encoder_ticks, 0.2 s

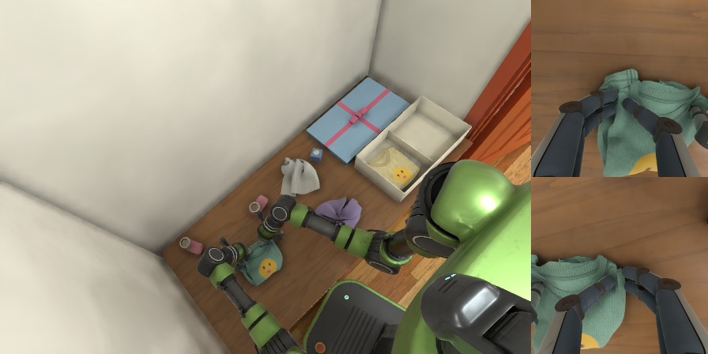R joints -5 1 95 40 -75 114, 500 -105 19, 2 7 -100, -38 -92 -7, 10, tips 0 -14 146, 12 12 147, -12 13 146. L joints -15 20 72 40 -93 89, 548 20 26, 1 0 -100, -31 -95 0, 7, tips 0 12 146, 12 -11 147, -12 -11 147. Torso joints 635. Base. Camera 185 80 1257, 35 -29 -89, -83 -54 -15
1987,2057,3124,2498,1193,3350,10,0,-14,146,12,12,147,-12,13,146,1874,2271,2871,2503,991,3059,7,0,12,146,12,-11,147,-12,-11,147,635,0,0,2048

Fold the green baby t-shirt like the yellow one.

1983,2059,3119,2496,1197,3351,1,0,-9,146,12,7,147,-12,9,146,1871,2270,2872,2503,992,3061,0,0,7,146,12,-6,147,-12,-6,147,635,0,0,2048
